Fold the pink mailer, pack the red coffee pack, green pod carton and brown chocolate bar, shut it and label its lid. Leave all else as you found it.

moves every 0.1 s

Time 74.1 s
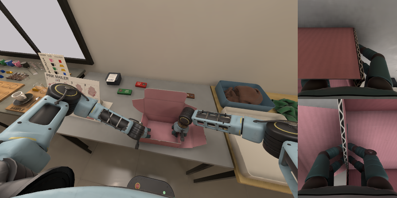C549 R549667319500600501401500517000t518493629i519505630m481506629r481494630e599575274 L490665321507592538402500518044t518524631i519463631m481473631r481525631e425570309

L495499501t500495500r500496500
L495499501r500495500
L495499501t500495500r500496500
L495498501t500495500m500501500r500496500
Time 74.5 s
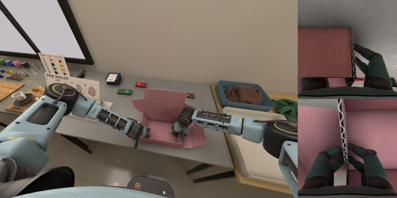C549 R549667319500600501401500517000t518493629i519505630m481506629r481494630e599575274 L489665321507592538402500518040t518519631i519463631m481469631r481520631e424570308

L495498501t500495500m500501500r500496500
L496499501t500495500m500501500r500496500
Lt500495500m500501500r500496500
Lt500495500m500501500r500496500
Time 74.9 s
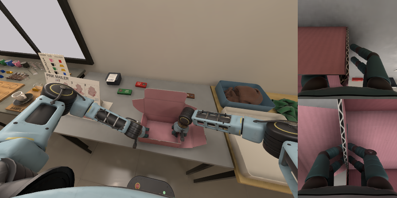C549 R549667319500600501401500517000t518493629i519505630m481506629r481494630e599575274 L487665321507592538402500518034t518513631i519463631m481468631r481516631e422569308

Lt500495500m500501500r500496500
Lt500495500r500496500
Lt500495500m500501500r500496500
Lt501500500r500496500
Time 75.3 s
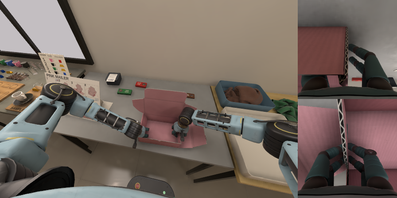C549 R549667319500600501401500517000t518493629i519505630m481506629r481494630e600575274 L487665321507592538402500518029t518507632i519463631m481468631r481511631e422569308

Lt500501500r500496501
Lt500494497i500508499m500509498r500494497
Lt500482491i500528494m500528492r500478488
Lt500473483i500544484m500543481r500466474
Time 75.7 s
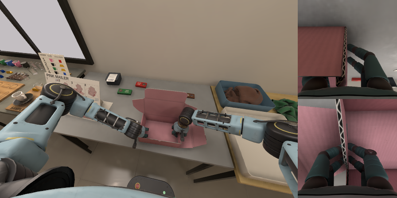C549 R549667319500600501401500517000t518493629i519505630m481506629r481494630e600575274 L487665321506592538402499518011t519502629i519475630m481478630r481503628e422569308

L501499499t500473481i500542480m500541479r500465471
Lt500478485i500530485m500533482r500471476
Lt500482488i500525488m500528485r500476481
L505500499t500492495i500511496m500513495r500489493
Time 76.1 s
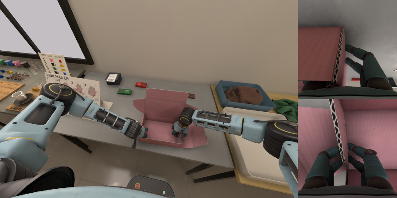C549 R549667319500600501401500517000t518493629i519505630m481506629r481494630e600575274 L487665321506592537402500518003t519499627i519480629m481481629r481500626e422569308

L506500499t500501500i500499500m500499500r500501500
L508500499t500503500i500497500m500497500r500503500
L509500499t500504500i500495500m500495500r500504500
L509501499t500521501i500485501m500485501r500519502
